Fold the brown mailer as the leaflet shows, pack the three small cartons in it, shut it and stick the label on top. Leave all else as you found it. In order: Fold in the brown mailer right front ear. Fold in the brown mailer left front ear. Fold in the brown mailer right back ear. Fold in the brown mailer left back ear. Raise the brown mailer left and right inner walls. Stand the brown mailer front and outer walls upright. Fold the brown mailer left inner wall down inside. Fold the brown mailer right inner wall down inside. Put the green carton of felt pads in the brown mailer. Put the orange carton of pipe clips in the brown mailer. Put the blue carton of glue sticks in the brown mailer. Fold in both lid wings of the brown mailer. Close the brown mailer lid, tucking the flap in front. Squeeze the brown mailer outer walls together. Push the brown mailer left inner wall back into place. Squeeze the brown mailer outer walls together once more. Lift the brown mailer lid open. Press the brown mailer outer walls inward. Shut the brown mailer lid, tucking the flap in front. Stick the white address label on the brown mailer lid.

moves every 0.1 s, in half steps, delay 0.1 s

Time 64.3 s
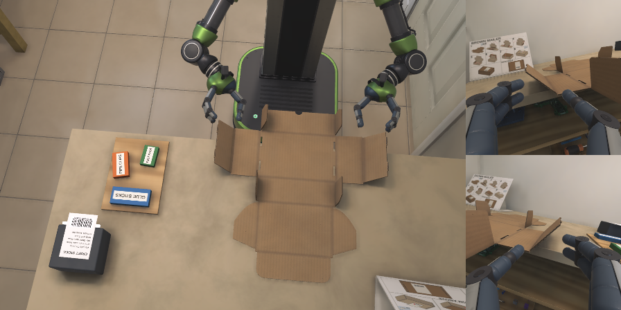C568 R491791396512498401404473488060t500461645i512538647m488538647e508739509 L599791389473497404407527526060t500539646i512462647m488462646e601738503

R520472500499488516500t500512500i500488500m500488500 L493512499505500491500
R532454499498478525500t500512500i500488500m500488500 L489520496507502486500
R540442497497472532500t500508500i500492500 L489526490508502483500
R544436495496470535500t500506499i500495499m500495499 L487526486508502483500
R548434494496470535500t500502500i500497500m500497500 L487522482509502485500
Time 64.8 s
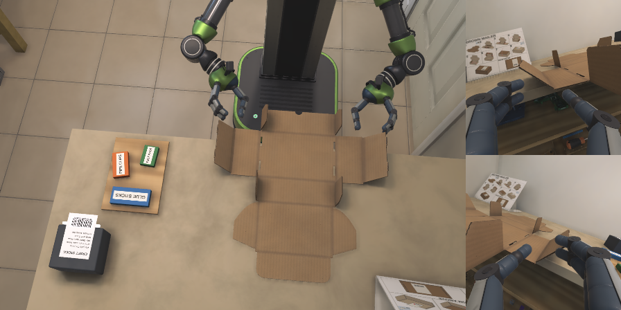C568 R498782396527500404413457476034t500474645i512525646m488525646e509739512 L597795388472504404410534528060t500539646i512462647m488462646e603738502

R549438491496468535500t500505499i500496499m500496499 L489516476506502489500
R546444486497468537500t500513496i500489497m500490497 L491510471505502491500
R543454478495468537500t500502500i500499500m500499500 L494506468
R540462473495468537500t500508498i500493499m500493499 L496504467
R541472468497468537500t500495503i500503502m500503502 L496500467
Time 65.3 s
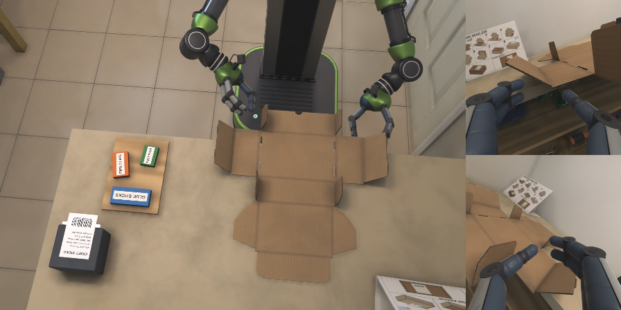C568 R508772392547507412435436460020t500482644i512519645m488519645e507739511 L595798381471508405412538530060t500539646i512462647m488462646e605739498

R540478462497468537500 L498500470
R539482460497468537500t500494502 L499500478
R538486458496468535500
R538486458496470535500 L498498496
R537486457497470537500 L500498500
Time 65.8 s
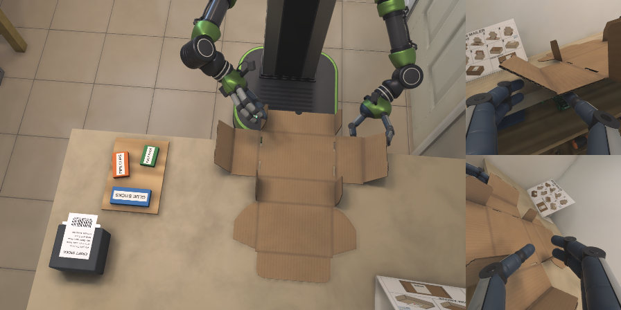C568 R516769385561518423461423450026t500478646i512521647m488521647e502740503 L595798377471509405412538530060t500539646i512462647m488462646e607740495

R537488457495470537500
R540488458497468537500
R541492459497468537500
R541496459497468537500
R542504461497470537500
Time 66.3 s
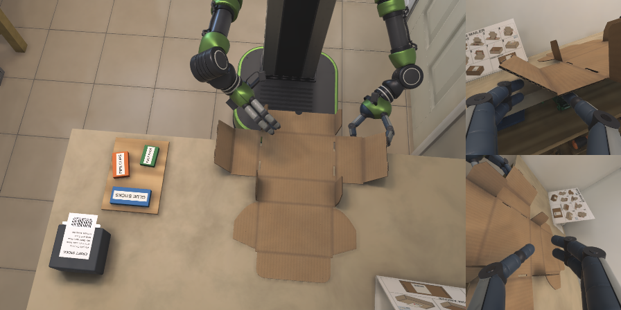C568 R524767376570534437494415448026t500478646i512521647m488521647e498740488 L595798377471509405412538530060t500539646i512462647m488462646e607740495

R543512463497470537500
R542518468497470537500
R543526469495468537500
R544532471495468537500
R547536472497468537500
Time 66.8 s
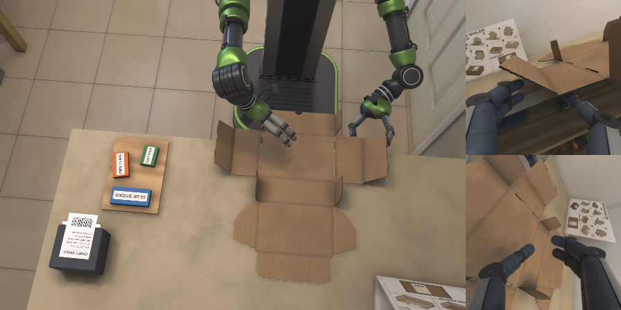C568 R534772368571553453531417453026t500478646i512521647m488521647e500737472 L595798377471509405412538530060t500539646i512462647m488462646e607740495

R547540472497470537500
R547548472497470537500
R540556477495474533500
R534562482497478528500
R522560490498484519500
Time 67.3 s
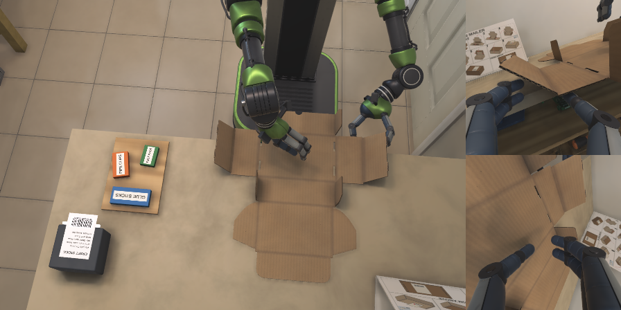C568 R542782363565568465557427464026t500478646i512521647m488521647e504734462 L595798377471509405412538530060t500539646i512462647m488462646e607740495

R513554494
R504544498
R501536502499500503500
R499526503
hold
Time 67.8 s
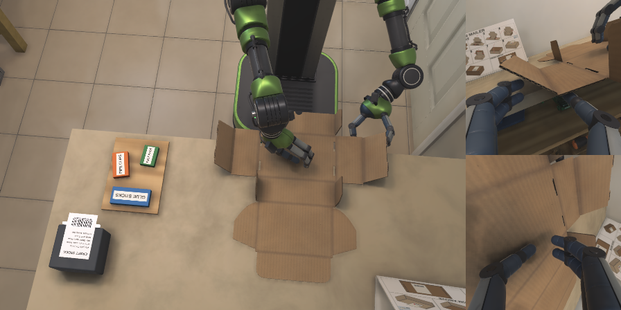C568 R544792361562572468564430468022t500481644i512521647m488521647e506732458 L595798377471509405412538530060t500539646i512462647m488462646e607740495

Rt500494502
Rt500492503
Rt500490503
Rt500488504
Rt500487504 L500498500
Rt500485504 L500488500
Rt500484504 L497476499500502496500
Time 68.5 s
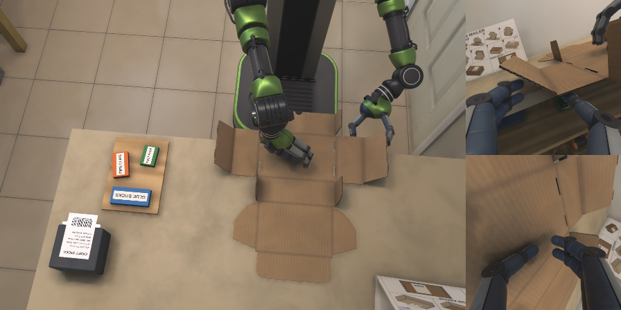C568 R544792362562572468564431467019t500484643i512521647m488521647e506732458 L595798377471509405412538530060t500539646i512462647m488462646e607740495

Rt500483505 L497464497502504490500
Rt500483505 L493456499502508486500
Rt500482505 L488450497503510483500t500501499
Rt500481504 L483448497502510481500
Rt500481504 L477448497504510480500
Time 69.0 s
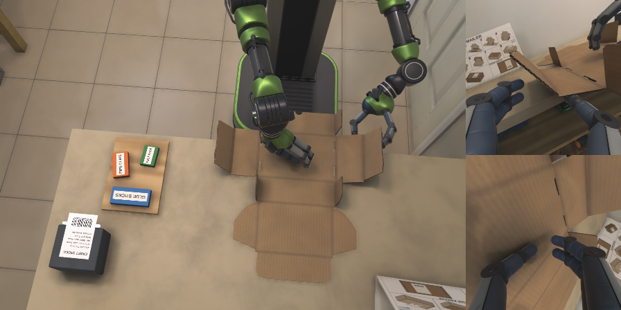C568 R544792362562572468564431468022t500482644i512521647m488521647e506732458 L594790377468513406417545534061t500540646i512462647m488462646e606739499

Rt500480504 L471452498504510480500
Rt500479504 L464456499504510480500t500499500
Rt500479504 L460462499504510480500
Rt500478504 L461470500505510482500t500499500
Rt500478504 L462476499504508485500t500499500
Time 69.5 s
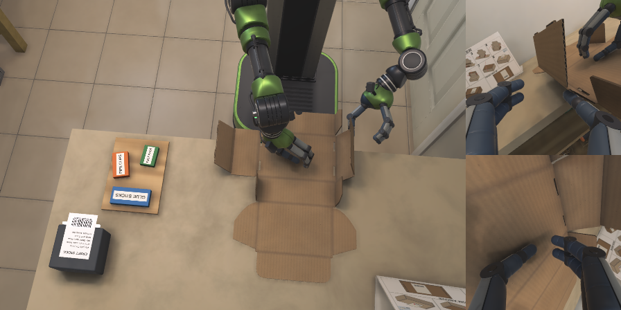C568 R544792361562572468564431468023t500481645i512521647m488521647e506732458 L588782376464520409426554541061t500540645i512462647m488462646e607739502

Rt500477504 L473486499
Rt500477504 L487494500
Rt500476504 L507504501500498504500
L523516503498496510500
Rt500475504 L537530505495492518500t500501500
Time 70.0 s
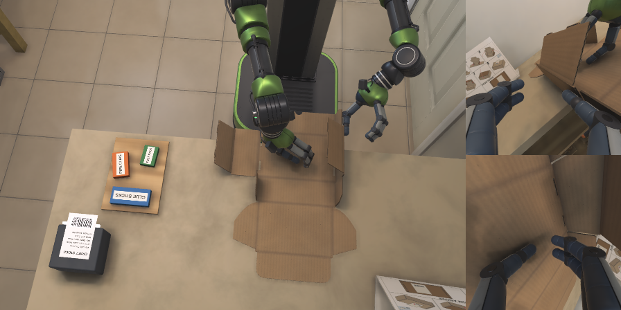C568 R544791361562572468564431468023t500480645i512521647m488521647e506732458 L583779376463523410431558544059t500538645i512462647m488462646e608739503

L548542509493488523500
Rt500475503 L549552522495486527500t500502501
Rt500475503 L547556536495488527500t500502501
Rt500474503 L533546549495494522500
L522530554497502517500
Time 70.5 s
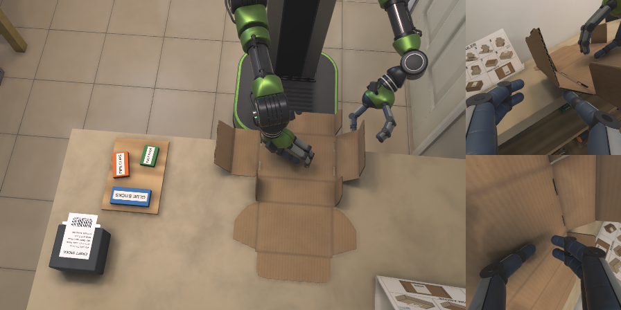C568 R544791361562572468564430468024t500479645i512521647m488521647e506732458 L593787380466514407420548537061t500540646i512462647m488462646e605739502

Rt500474503 L511516539498504510500
Rt500474503
L501502506t500499499
Rt500473503
hold
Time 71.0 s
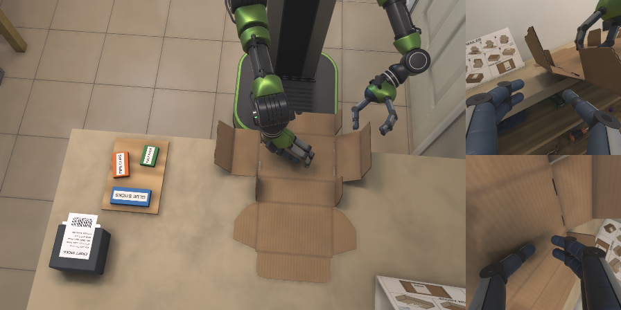C568 R544791361562572468564430468025t500479645i512521647m488521647e506732458 L596791387464510407417542536061t500540646i512462647m488462646e602738503

hold
hold
Rt500473502
Rt500472502 L497502497
hold
hold
L498500496
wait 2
